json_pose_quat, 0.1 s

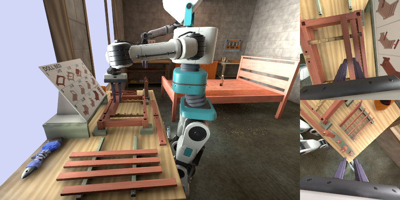R 419 -380 253, 0 0 -100, 80 -60 0, 30. L 467 144 109, 0 1 -100, 96 27 1, 23. Base. Camera 99 896 425, 19 -91 -36, -98 -21 1
{"right": {"position": [0.419, -0.380, 0.253], "rotation": [0.001, 0.894, 0.449, 0.001], "gripper": 0.030}, "left": {"position": [0.467, 0.144, 0.109], "rotation": [0.004, -0.606, -0.796, -0.006], "gripper": 0.023}, "base": [0.000, 0.000, 0.000]}

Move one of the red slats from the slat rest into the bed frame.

{"right": {"position": [0.419, -0.380, 0.254]}, "left": {"position": [0.468, 0.143, 0.098], "rotation": [-0.001, -0.603, -0.798, -0.002], "gripper": 0.000}}
